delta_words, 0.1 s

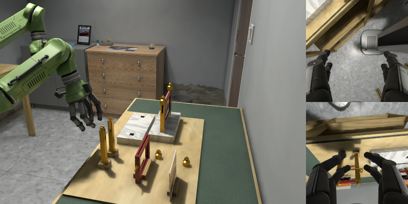R -210 414 818, 34 94 -5, 26 -5 96, 44, tips 18 -35 147, 18 25 147, -18 25 147, -18 -25 147. L -441 326 1057, 16 95 -25, -83 0 -56, 126, tips 18 74 147, 18 -74 147, -18 -74 147, -18 74 147. Base. Camera 549, 0 38 92, 100 -1 0

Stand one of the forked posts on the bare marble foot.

R right 15 down 9 near 2 tipnear 3 ccw 3 tipright 2 close 13t500512500i500498499m500498499r500502499 L right 0 B500500500
